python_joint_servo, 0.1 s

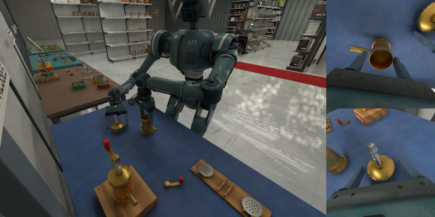R joints 19 32 -29 91 -108 48 -45, 530 -130 35, 47 69 -56, 83 -56 1, 94. L joints 73 16 -86 93 -107 91 66, 431 8 96, 1 1 -100, -18 -98 -1, 72. Torso joints 399. Base. Camera 849 497 545, -64 -57 -52, -66 75 -1
right.servo_j([0.339, 0.565, -0.499, 1.591, -1.877, 0.838, -0.779])
right.gripper.move(0.094)
left.servo_j([1.276, 0.273, -1.494, 1.619, -1.862, 1.587, 1.153])
left.gripper.move(0.072)
torso.move(0.399)
base.move(0.000, 0.000, 0.000)

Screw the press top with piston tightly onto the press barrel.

left.servo_j([1.241, 0.267, -1.451, 1.614, -1.891, 1.622, 1.628])
